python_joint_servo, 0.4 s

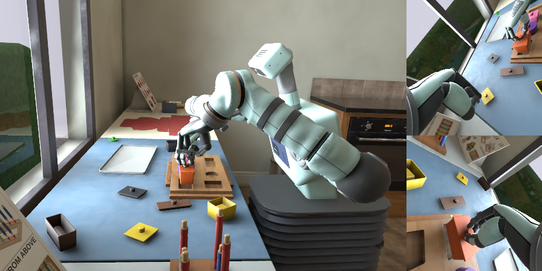R joints 106 33 -62 112 95 -103 94, 479 83 896, 1 -5 -100, 79 61 -3, 11, tips 13 28 104, 20 51 106, 6 52 105. L joints 24 97 28 112 135 -95 34, 476 354 1001, 0 0 -100, -87 49 0, 0, tips 18 -37 68, 14 -41 105, 5 -37 63. Torso joints 104. Base. Camera 512 1026 1247, -8 -96 -26, -100 7 5
right.servo_j([1.858, 0.576, -1.085, 1.947, 1.656, -1.806, 1.640])
right.gripper.move(0.011)
right.move_thumb(0.013, 0.028, 0.104)
right.move_index(0.020, 0.051, 0.106)
right.move_middle(0.006, 0.052, 0.105)
left.servo_j([0.412, 1.701, 0.495, 1.955, 2.358, -1.665, 0.585])
left.gripper.move(0.000)
left.move_thumb(0.018, -0.037, 0.068)
left.move_index(0.014, -0.041, 0.105)
left.move_middle(0.005, -0.037, 0.063)
torso.move(0.104)
base.move(0.000, 0.000, 0.000)

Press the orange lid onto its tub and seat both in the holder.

right.servo_j([1.840, 0.587, -1.078, 1.947, 1.651, -1.791, 1.652])
right.gripper.move(0.008)
right.move_thumb(0.014, 0.029, 0.103)
right.move_index(0.019, 0.050, 0.105)
right.move_middle(0.006, 0.051, 0.105)
left.servo_j([0.413, 1.702, 0.493, 1.955, 2.358, -1.663, 0.585])
left.move_index(0.013, -0.041, 0.105)
